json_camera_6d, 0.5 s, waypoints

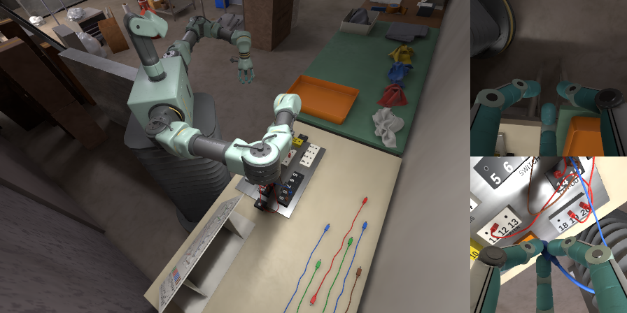R 169 -37 912, -4 57 82, -98 -18 8, 10, tips 0 -16 147, 11 1 143, -12 0 144. L 70 -474 1311, 10 62 78, 0 -78 62, 23, tips 0 20 147, 17 -10 146, -17 -10 146. Base. Camera 947, -10 -59 -80
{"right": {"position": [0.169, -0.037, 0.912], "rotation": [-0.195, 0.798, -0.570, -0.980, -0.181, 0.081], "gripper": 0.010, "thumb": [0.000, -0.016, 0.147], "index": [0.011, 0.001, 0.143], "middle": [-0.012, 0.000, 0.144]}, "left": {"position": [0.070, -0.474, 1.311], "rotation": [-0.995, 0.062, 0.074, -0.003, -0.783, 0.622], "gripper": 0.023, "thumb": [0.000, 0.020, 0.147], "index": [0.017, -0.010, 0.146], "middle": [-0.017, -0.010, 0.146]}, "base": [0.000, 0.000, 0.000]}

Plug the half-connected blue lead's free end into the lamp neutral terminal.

{"right": {"position": [0.180, -0.096, 0.991], "rotation": [0.178, 0.780, -0.599, -0.950, -0.023, -0.311], "gripper": 0.000, "thumb": [0.000, -0.016, 0.147], "index": [-0.004, -0.001, 0.136], "middle": [0.004, -0.001, 0.136]}, "left": {"position": [0.069, -0.474, 1.311], "rotation": [-0.995, 0.062, 0.075, -0.003, -0.783, 0.622], "gripper": 0.023, "thumb": [0.000, 0.020, 0.147], "index": [0.017, -0.010, 0.146], "middle": [-0.017, -0.010, 0.146]}, "base": [0.000, 0.000, 0.000]}
